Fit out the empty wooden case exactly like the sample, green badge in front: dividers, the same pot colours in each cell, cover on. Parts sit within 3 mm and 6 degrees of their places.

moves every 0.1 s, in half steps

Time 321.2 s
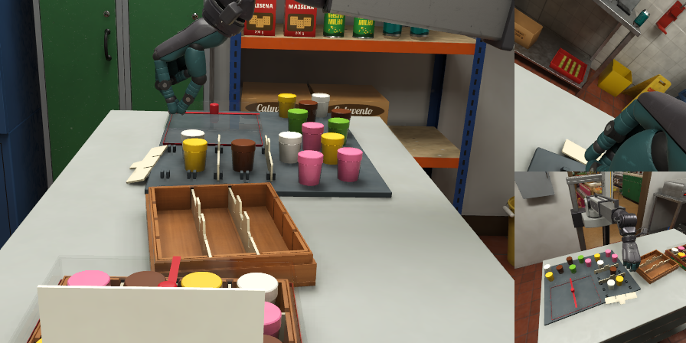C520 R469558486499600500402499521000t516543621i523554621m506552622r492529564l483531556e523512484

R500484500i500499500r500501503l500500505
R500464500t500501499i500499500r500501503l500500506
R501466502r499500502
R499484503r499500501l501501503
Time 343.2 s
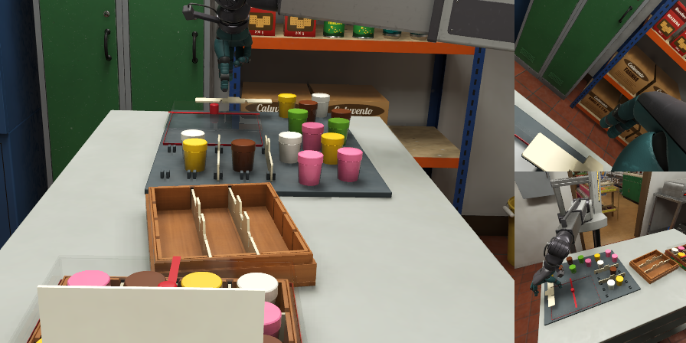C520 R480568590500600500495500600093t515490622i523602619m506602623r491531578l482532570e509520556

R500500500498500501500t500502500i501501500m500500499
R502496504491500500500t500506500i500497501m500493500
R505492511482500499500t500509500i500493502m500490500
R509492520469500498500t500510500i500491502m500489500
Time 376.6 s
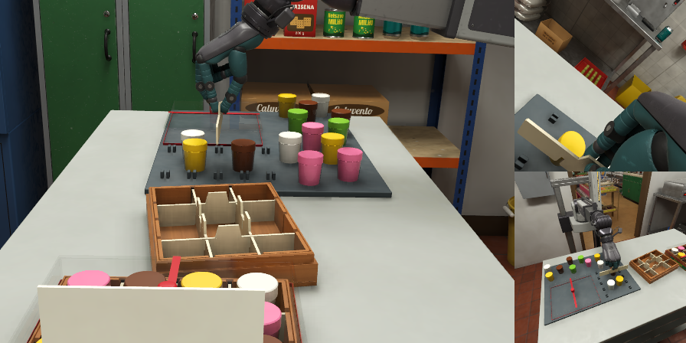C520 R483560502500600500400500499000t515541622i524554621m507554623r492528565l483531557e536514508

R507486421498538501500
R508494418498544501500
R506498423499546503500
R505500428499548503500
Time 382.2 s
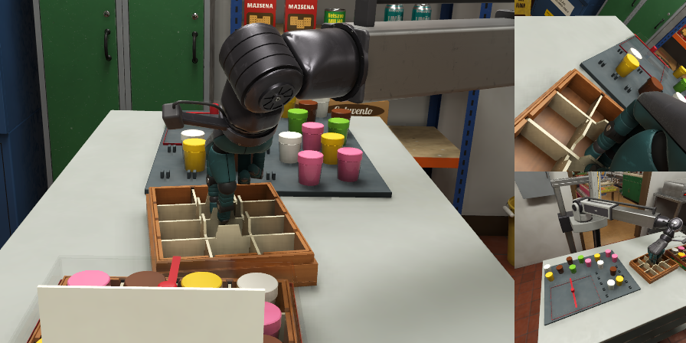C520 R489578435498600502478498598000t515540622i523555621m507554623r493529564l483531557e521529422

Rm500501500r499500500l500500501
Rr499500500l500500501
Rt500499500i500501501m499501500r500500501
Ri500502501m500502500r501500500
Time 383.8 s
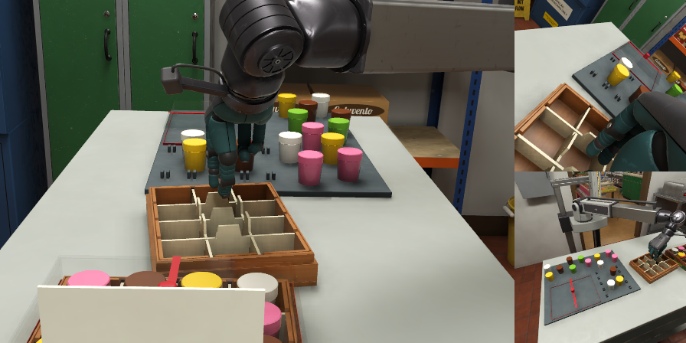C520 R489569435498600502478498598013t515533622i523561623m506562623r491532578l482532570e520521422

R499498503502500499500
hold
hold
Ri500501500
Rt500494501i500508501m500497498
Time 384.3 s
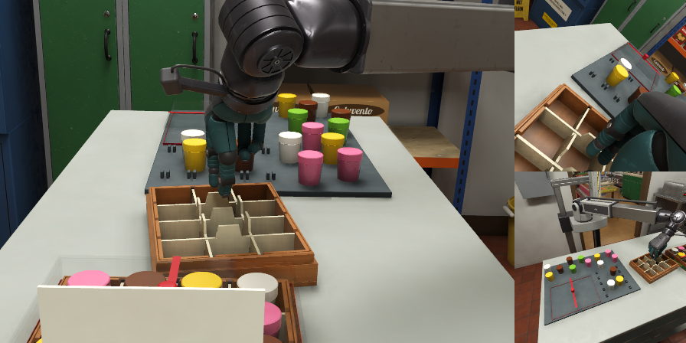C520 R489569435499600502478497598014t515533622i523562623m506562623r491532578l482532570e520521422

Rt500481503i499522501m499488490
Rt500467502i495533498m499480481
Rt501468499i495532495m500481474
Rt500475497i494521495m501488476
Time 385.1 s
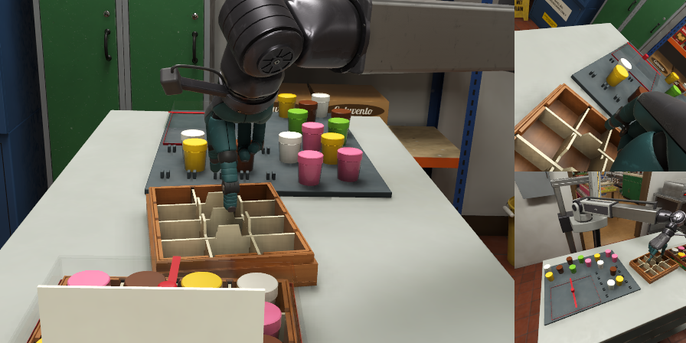C520 R489569435499600502478497598065t515490622i516603619m506536587r491532578l482532570e520521422

R502482519500498500500t500506500i499495502
R503470540499494498500t500509500i500492502
R504472573497482499500t500510500i500491503
R506482602498472501500t500510500i500491502
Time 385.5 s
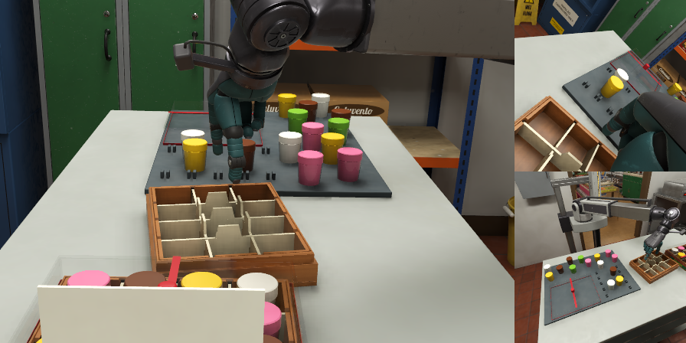C520 R490564446499600501469498595050t515501622i515594621m506537587r491532578l482532570e523517431

R509490619500462500500t500511500i500493502
R508496621499456498500t500511500i500492501
R508500621499454498500i500491501
R508502621500454500500t500503500i500494501m500499499
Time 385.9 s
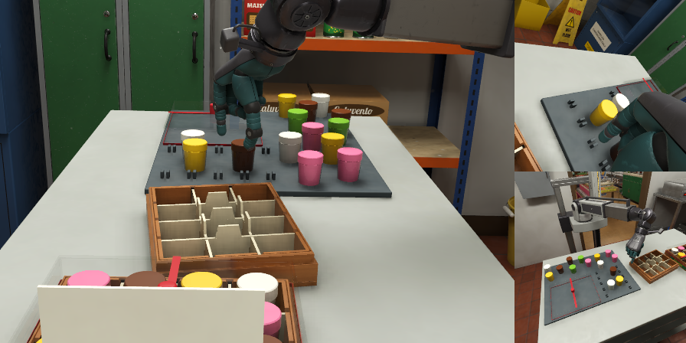C520 R492563472500600500440500580033t515512622i516584623m506537587r491532578l482532570e533516458

R508502621500456500500t501519497i501479500m500498496r500499496l501500498
R508506617500460500500t500495500i500499500m500500501r500500499l500500501
R507512604500468500500t499495500m500501502
R504516583500480500500t499494501i499504500m500501502r500500501
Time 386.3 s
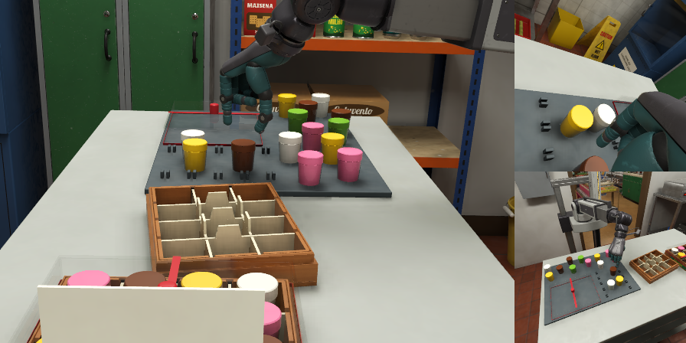C520 R493565496501600500421500561030t515513622i516580623m506536587r491532578l482532570e541517485

R501520556500490500500t500501500i499502500l500501501
R500522530t500501500i499502500
R499516513
Rt500499500
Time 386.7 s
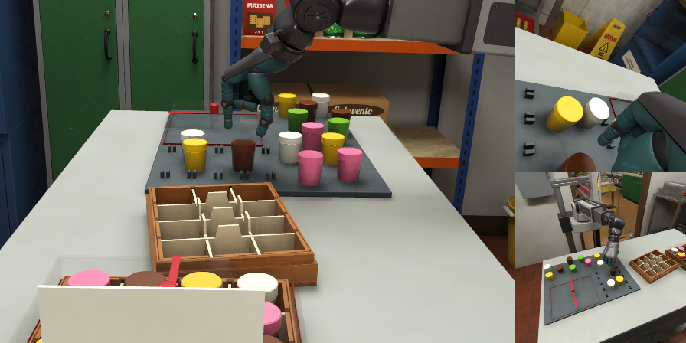C520 R494569501501600500419500559030t515514622i515581623m506536587r491531578l482532570e542521493

Ri500501500
hold
R501502502
R501510502
R500518500499500503500t500502500i500502500
R500524500t500505500i500498500
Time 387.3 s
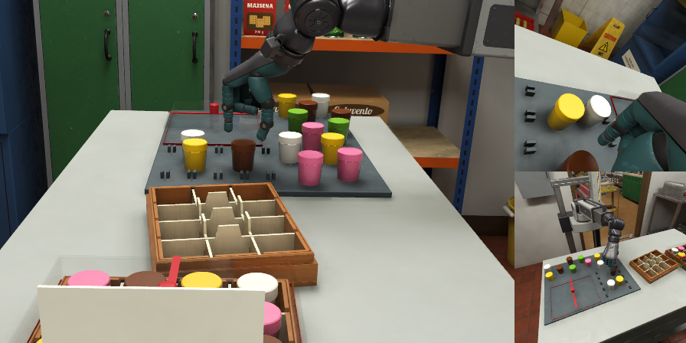C520 R494571501500600500419500559030t515514622i515582623m506536587r491531578l482532570e543523493

R498528501t500509500i500494500
R498524501t500510500i500491500
R498514501i500491500
Ri500492500
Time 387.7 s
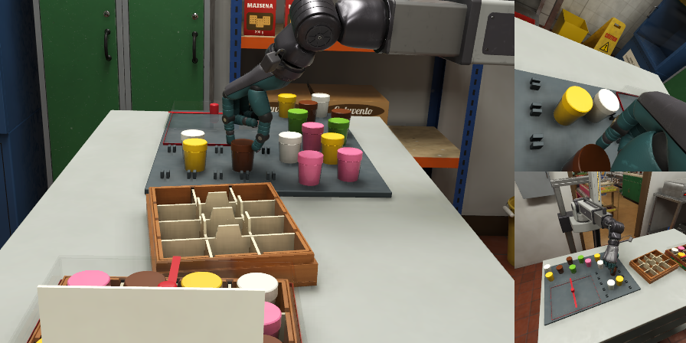C520 R494575501499600500419500559018t515523622i515575623m506536587r491531578l482532570e543526493

Rt500496499i500492499
R499502503t501505498i502485498m500499496r500499496l501499498
Rt502515495i503479496m500498496l501499496
Rt502520494m500498496r500499496l502499496
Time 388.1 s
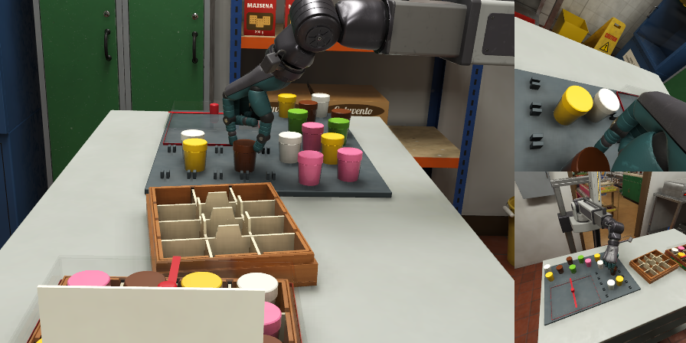C520 R494576501499600500419500559018t515520622i516569623m506536584r492531576l482532568e543527493

Rt502523493i502480495m500498496r500499496l502500496
R500502500m501498496r500499496l502500496
Rt502521494i503479495m501499496r500499496l501499496
Rm500499496r500499496l501499496
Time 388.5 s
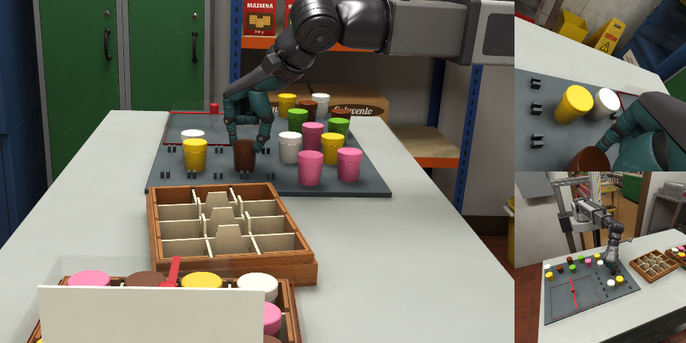C520 R494576501499600500419499559015t515521621i515570623m507533579r492530572l484531562e544527493

R498502501m500499496r500499496l500499496
Ri503478495m500499496r500499496
Rm500499496r500499496l500500498
R498486501m500499496r500500496
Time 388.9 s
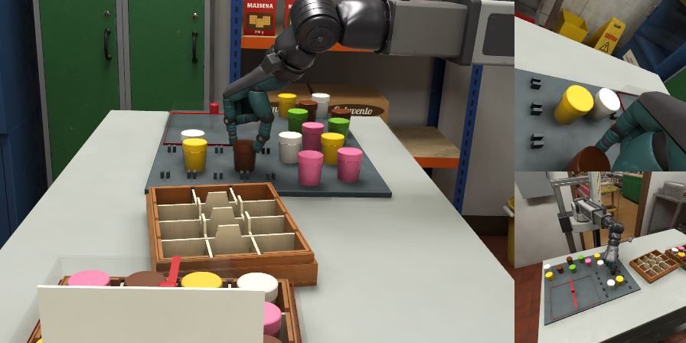C520 R494575501499600500419500559015t515521621i515570623m507532574r492528567l483530558e543527493

R498460501
R498436501m500500497r500500497l500501499
R499422498
R494426476
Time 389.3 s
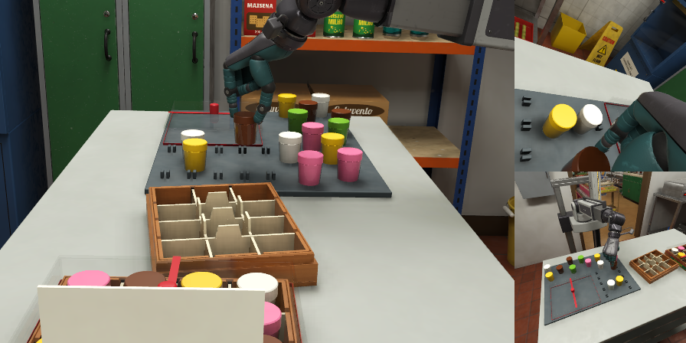C520 R494561500499600500419499559015t515521621i515570623m507532571r492528565l483531556e543517492

R489444446
R483466411500498500500
R479484389
R479496378499498498500
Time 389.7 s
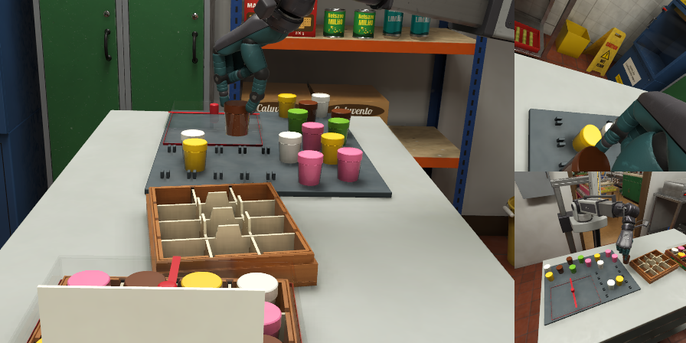C520 R490555480499600500419499558015t515521621i515569623m507532571r492528564l483531556e540509478

R479500374
R479500374500498500500
R477500374500496500500
R478500376498496501500
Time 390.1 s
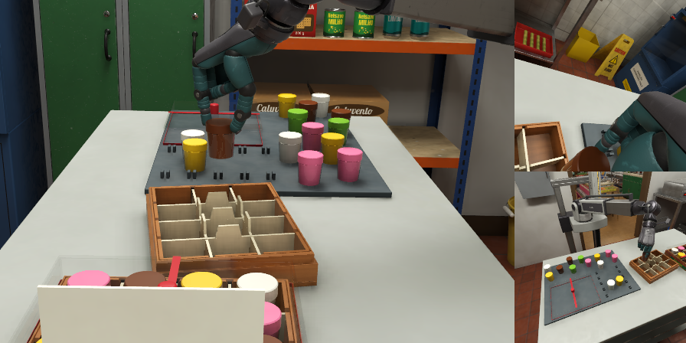C520 R486555452500600501418499557015t515521621i515570623m507532571r492528564l483531556e534509454

R478500376
R478500376498498501500
R478502376
R482512390498498501500
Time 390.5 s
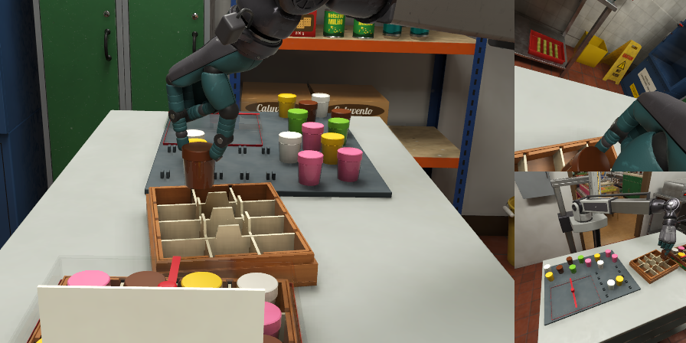C520 R482556425499600501417499556015t515521621i515569623m507532571r492528564l483531556e528509429

R485524406
R490532437
R493534468
R496524491t501520494m500500499r500501498
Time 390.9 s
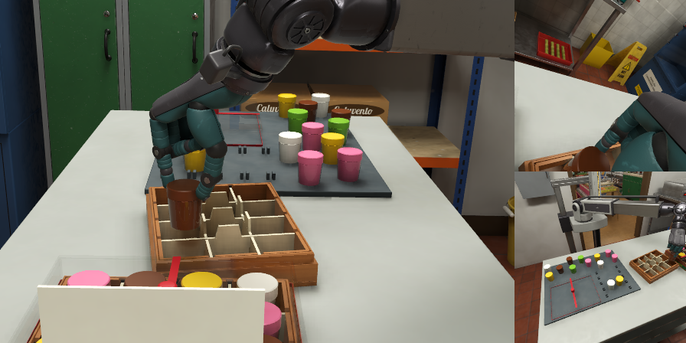C520 R480562412499600500417499556015t515521621i515569623m507532571r492528564l483531556e525514416

R500512500
R501502502
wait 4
R499498503
hold
hold
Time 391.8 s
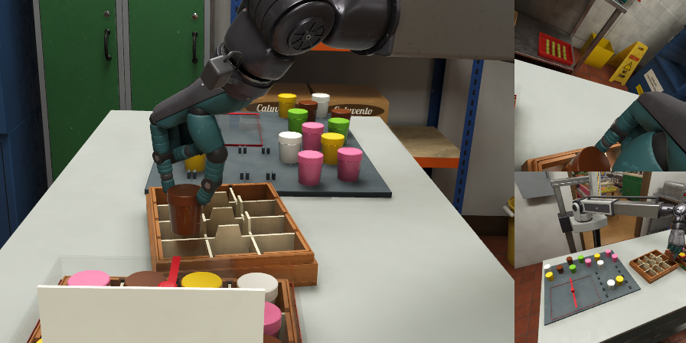C520 R480563412499600500417499556015t514521621i515569623m507532570r492529563l483531556e526515416

R499500503
R499512503
R496526502500498500500
R496540502
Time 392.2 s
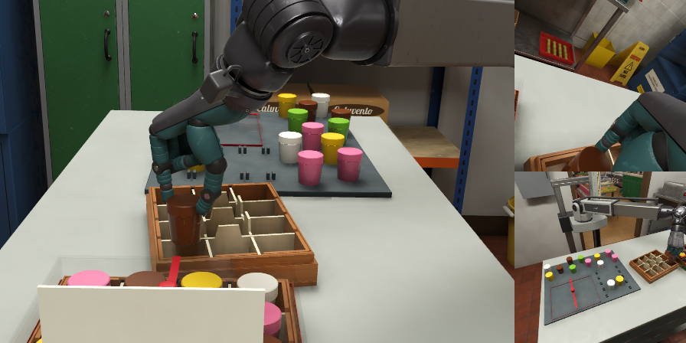C520 R480567412499600500416499555015t514521621i515569623m507532570r492529563l483531556e526518416

R499546503
R501544502
R498532501t501516496i502483497
R499520503t500505499i501494499r500500499
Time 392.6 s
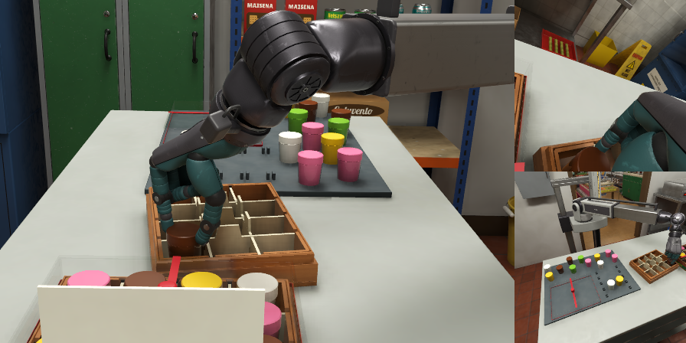C520 R480575412499600500416499555015t514521621i515570623m507532570r492529563l483531556e526526416

R499512503t500499500i500501500r500500499
Rr499500500
Rt500499500r499500500
Ri500501500r500500499
Rt500498500i500503500r501500500
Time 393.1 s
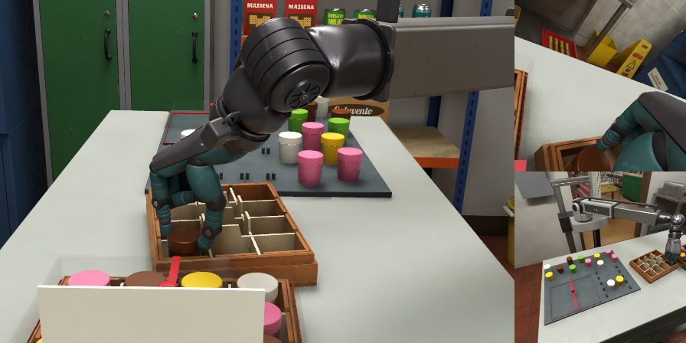C520 R480576412499600500416499555019t514518622i515572623m507532570r492529564l483531556e526527416

Rt501494500i500508500m500500504r500500503l500500502
Rt501496500i500507500m500501506l500500508
Rt501498500i500504500m499503512r499501509l500500510
R499490503t500502500m499503508r499501506l500500505
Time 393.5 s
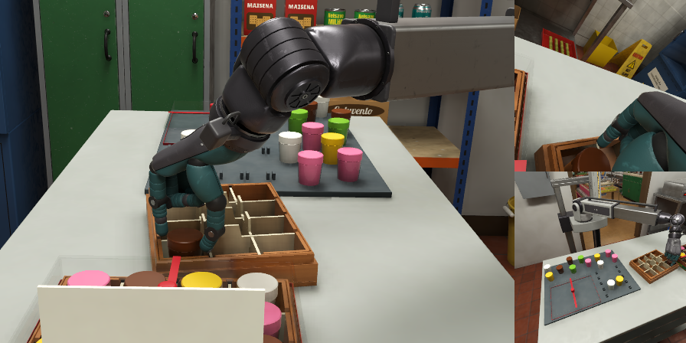C520 R480576412499600500416499555027t515514622i515579623m507534579r492529571l482531564e526527416

R499468503m500501504l500500505
R499450512t500499500i500502500m500501503r500501503l500500504
R498446536m500501503r500501503
R494454566m500501503r500501503l500501502
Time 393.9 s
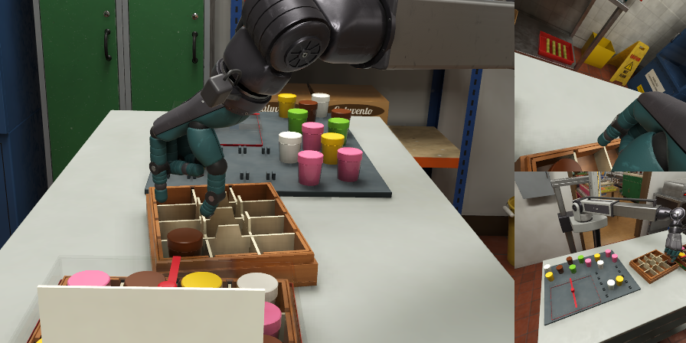C520 R480566417499600500416499555029t515514622i515581623m507535583r492531576l482531568e526519419

R491470598499498498500m500501503r500501503l500501502
R489482619499496498500m500501503
R489494629500494500500l500501502
R490500627502494499500
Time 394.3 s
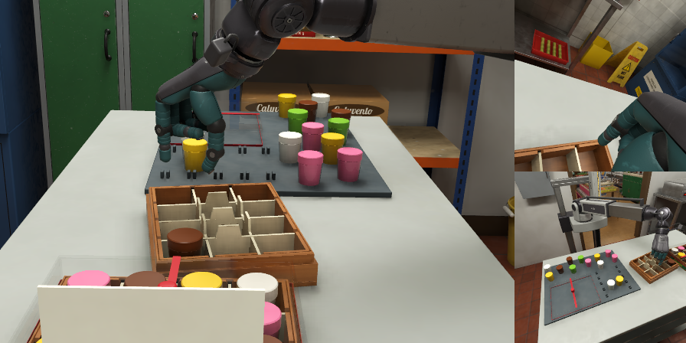C520 R477563443500600499414500552030t515514622i515581623m507536586r492531578l482532570e525516441

R490500627502496499500
R488500627500496500500m500500501
R490500627500494500500
R490500627500494500500
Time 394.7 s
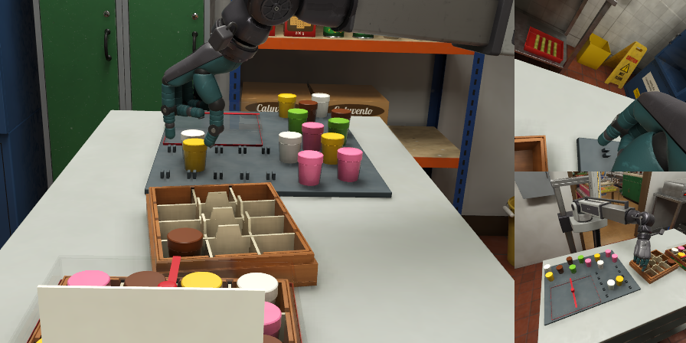C520 R475563470500600499412500548030t515514622i515581623m507536587r492531578l482532570e525516465

R488500627500494500500
R488500627503496501500
R490502627503496501500
R490506620500496500500
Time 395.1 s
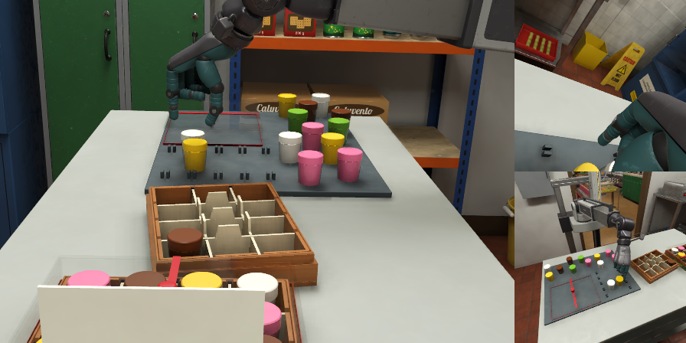C520 R473564497500600500411500545030t515514622i515581623m507536587r492531578l482532570e524516490

R491512603500498500500
R493518584
R497524554
R497522528
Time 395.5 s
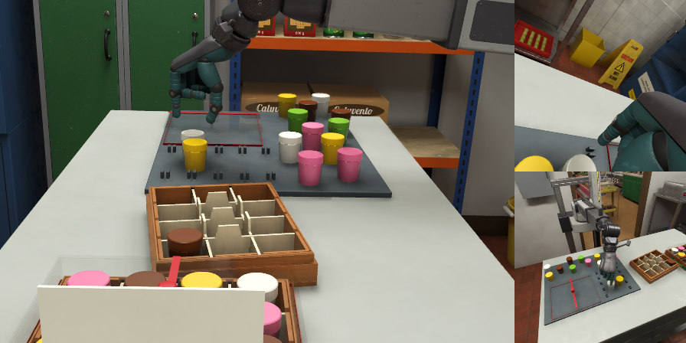C520 R472568512500600500410500544030t515514622i515581623m507536587r492531578l482532570e523519505

R498512510
hold
hold
R498500501500498500500
hold
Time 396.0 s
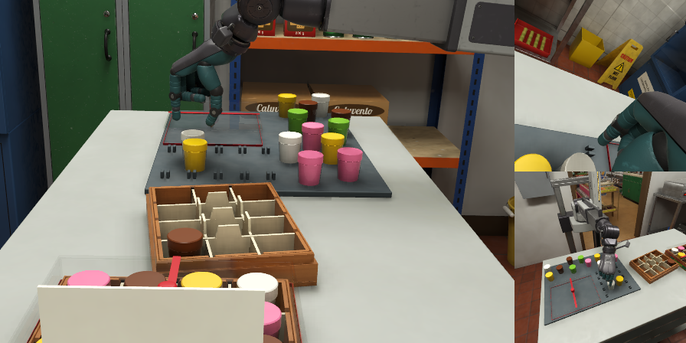C520 R472569513500600500410500544030t515514622i515581623m507536587r492531578l482532570e523521506

R501502502
R500510500
R500520500t500501500i500499500
R500528500t500505500i500495500
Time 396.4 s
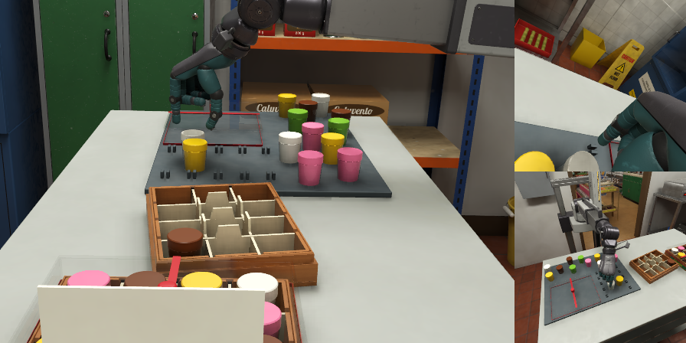C520 R472571513500600500410500543029t515514622i515581623m507536587r492531578l482532570e523522506

R498528501t500508500i500492500
R498522501t500510500i500490500
R500512500i500492500
Rt500501501i500497500
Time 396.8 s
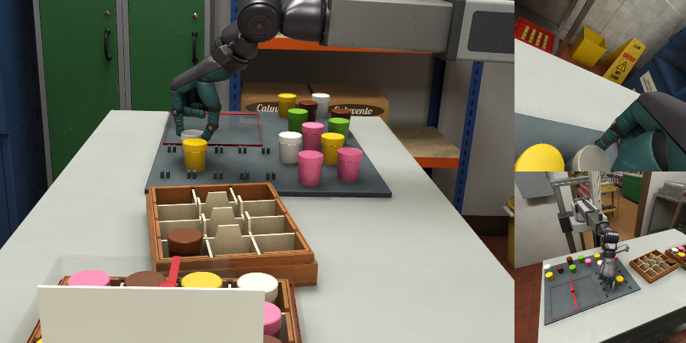C520 R472575513500600500410500543018t515522622i515573623m507536587r492531578l482532570e523526506

Rt500499499i501490499m500500499r500500499l501500500
R499502503t501508497i502482497m500498496r500499496l501499497
Rt502517495i503476495l502499496
Rt502520494i503481495m500498496r500499496
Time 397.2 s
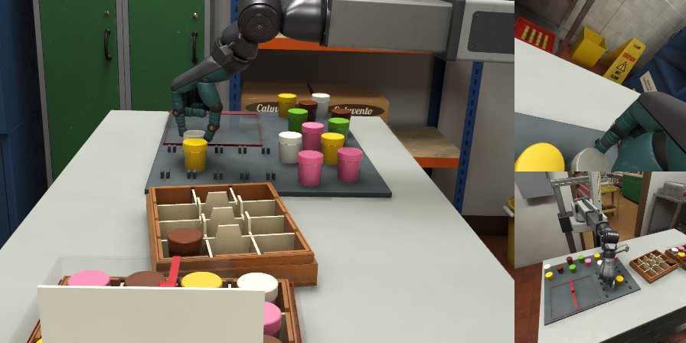C520 R472576513500600500410500543017t515519622i515568623m507535584r492531575l483531567e523526506

Rt502524493i503479495m500498496r500499496l502500496
R500502500m500498496r500499496l501499496
Rt502521494m500499496r500499496l501499496
Rm500499496r500499496l501499496
R498502501m500499496r500499496
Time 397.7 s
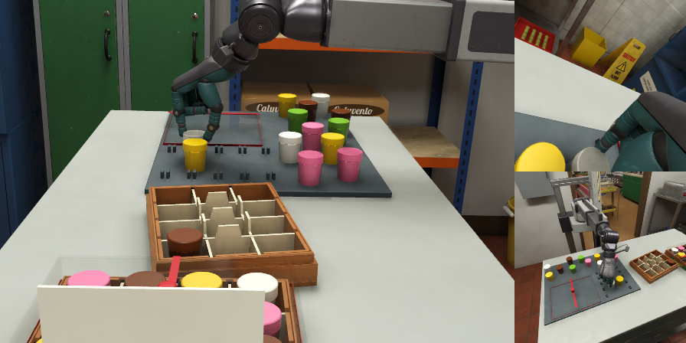C520 R472576513500600500410500543015t515520621i515569623m507533578r492529570l484530561e524527506

Rm500499496r500499496l500500498
R498500501m500499496r500499496l500501498
R498482501
R498456501t502521494m500500497r500500497l500501499
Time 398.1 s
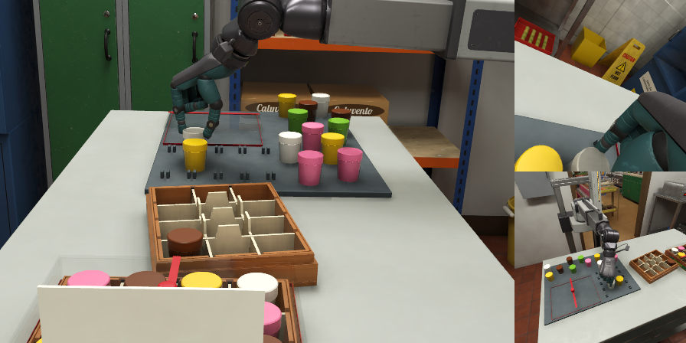C520 R472573513500600500410500543015t515520621i515569623m507532573r492528566l483531558e523525506

R500434500
R500422496
R501430473m500501498r499501498l501500500
R502446445500502500500
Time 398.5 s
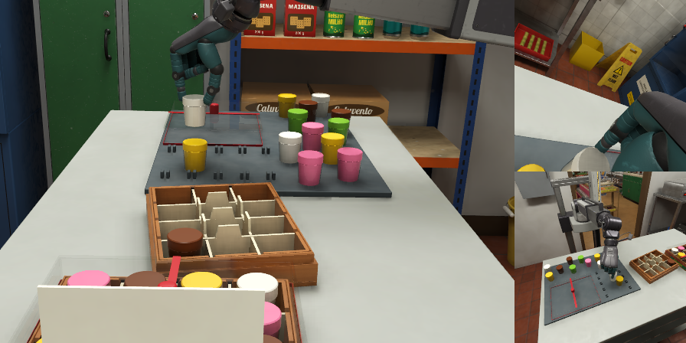C520 R472558509500600500410500544015t515520621i515569623m507532571r492529565l483531557e523513504

R503468411
R505486388500504500500
R507496377500506500500
R506500375500506500500
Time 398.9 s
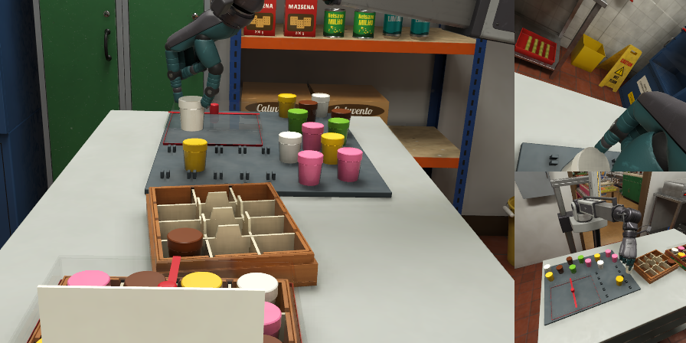C520 R474555484499600500412499547015t515520621i515569623m507533570r492529565l483531557e524509484

R507500377499506498500
R507500377499506498500
R506500375500506500500
R505500378498506501500
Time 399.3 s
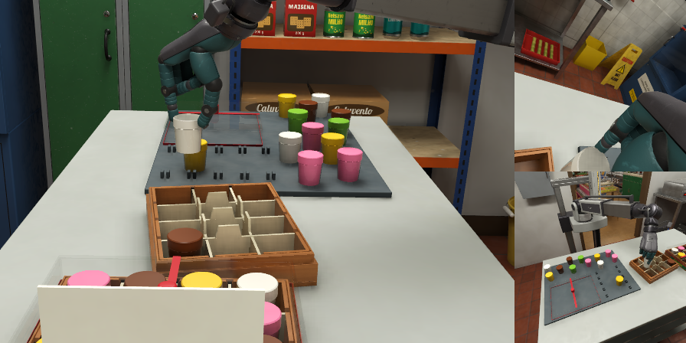C520 R475555457499600501414499551015t515520621i515569623m507533570r492529565l483531557e524509459

R505500378497506499500
R506504379499504498500
R505512393500504500500
R505522412
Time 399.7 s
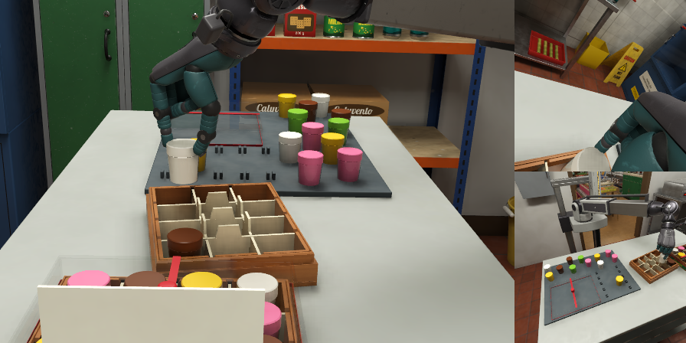C520 R477557432500600501416499555015t515520621i515569623m507533570r492529565l483531557e523510435

R504530444
R502532471
R500520491
R500508500
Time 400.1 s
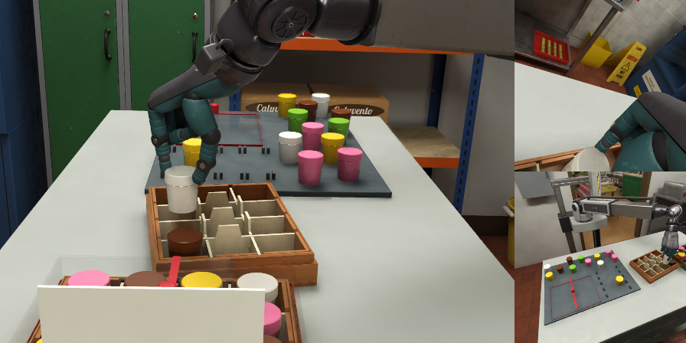C520 R477562426500600501416499554015t515520621i515569623m507533570r492529565l483531557e524515427

hold
hold
R496510502
R496526502
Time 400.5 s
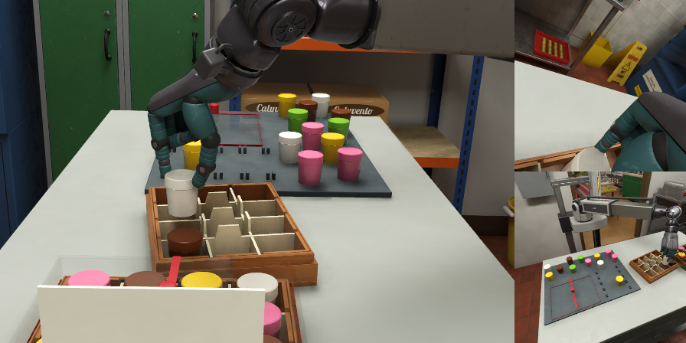C520 R477564426500600500416499554015t515520621i515569623m507533570r492529565l483531557e524516427

R496542502500502500500
R498550501
R499546503
R499536503t502516496i503483496
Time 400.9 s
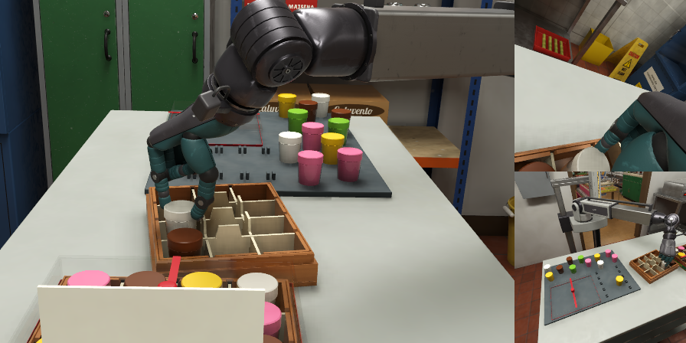C520 R477574426500600501417499555015t515520621i515569623m507533570r492529565l483531557e523524427

R499522503t501506499i501494499r500500499l501500500
R501512502t500499500i500501500r500500501l501500500
Rr499500500l500500501
R498500501t500499500i500501500r500500499l500500501
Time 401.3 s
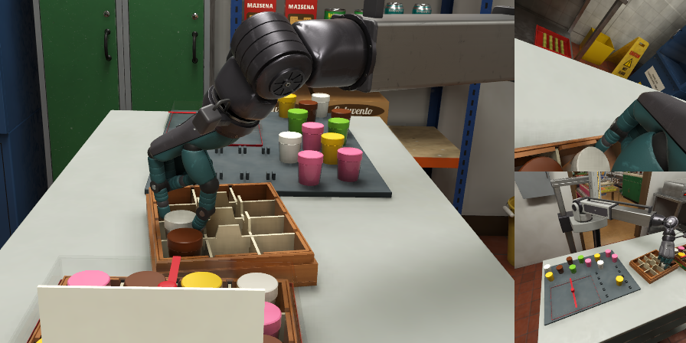C520 R477576426500600501417499555018t515518622i515571623m507533570r492529565l483531557e523527427

Rr500500499l499500500
R499500503t500497500i500503500l501500500
Rt500494500i500508500m500500504r500500503l500500504
Ri500508500m500501506r500501507
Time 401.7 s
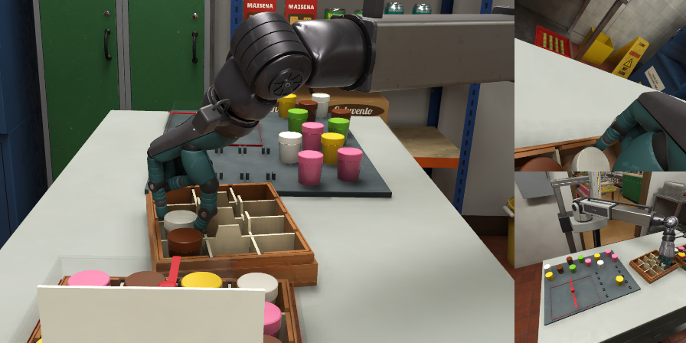C520 R477577426500600501417499555025t515514622i515576623m507533572r492529567l483531559e523527427

R499496503t500498500m499502511r500501505l500501509
R499474503t500502500m500501506r499502508l500501507
R502452505t500501500i500502500m500501503r499501503l500501504
R516444526499502498500i500502500m500501503r499501503l500501502
